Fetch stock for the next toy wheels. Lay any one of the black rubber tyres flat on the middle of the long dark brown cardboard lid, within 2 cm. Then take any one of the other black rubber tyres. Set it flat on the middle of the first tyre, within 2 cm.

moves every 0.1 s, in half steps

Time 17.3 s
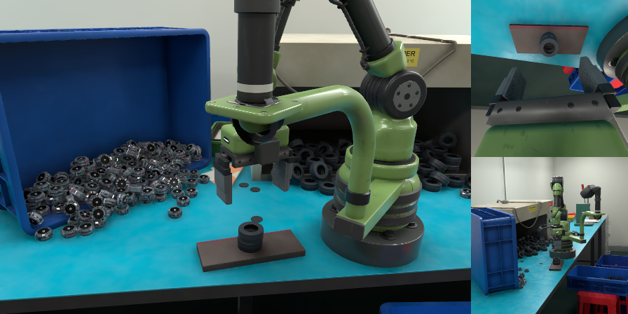C521 R509567385500600500590500544094

hold
hold
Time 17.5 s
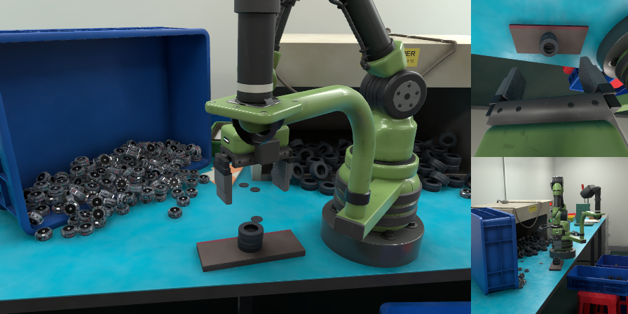C521 R509567385500600500590500544094

done
